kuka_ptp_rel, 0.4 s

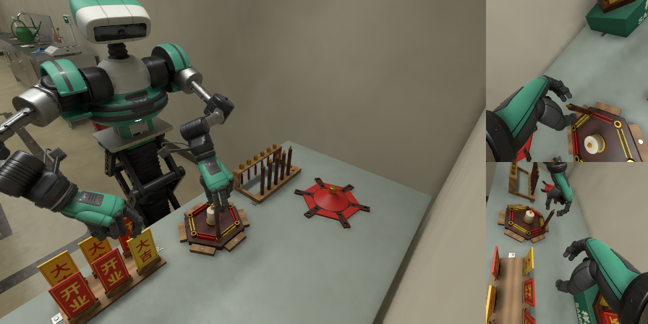R joints 69 62 -55 80 102 -74 -43, 540 -322 240, 0 1 -100, 56 83 1, 52, tips 15 13 124, 24 80 125, 6 81 125, -10 40 66, -22 39 59. L joints 66 5 -62 74 31 -80 44, 579 -70 178, -1 3 -100, -98 21 2, 34, tips 15 -22 124, 24 -71 125, 7 -72 125, -10 -40 62, -21 -39 57. Torso joints 347. Base. Camera 1018 -415 689, -57 61 -55, 73 68 -1

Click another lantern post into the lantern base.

R: PTP_REL {A1 0.02, A2 -0.02, A3 -0.01, A4 0.05, A5 -0.05, A6 0.00, A7 0.06}
L: PTP_REL {A1 -1.49, A2 8.06, A3 3.19, A4 9.45, A5 1.82, A6 -3.61, A7 -0.98}
L: GRIP(33.9)
L: SET_ring({ring_x 0.4, ring_y 0.4, ring_z 2.6})
L: SET_little({little_x 0.1, little_y 0.0, little_z 1.1})
